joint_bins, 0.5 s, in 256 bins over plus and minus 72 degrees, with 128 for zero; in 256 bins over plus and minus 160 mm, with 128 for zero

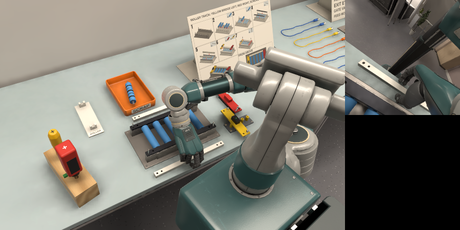R joints 74 50 -92 117 110 -93 -106, 316 -131 16, 0 0 -100, -99 13 0, 30, tips 15 24 124, 24 69 126, 6 69 125, -10 40 66, -22 39 60. Torso joints 683. Base. Camera -61 294 865, 50 -43 -75, -61 -79 6

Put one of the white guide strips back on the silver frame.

128 128 128 128 128 128 128 50 128 132 128 128 123 128 128 124 128 128 128 128 128 128 128 128 128 128 128
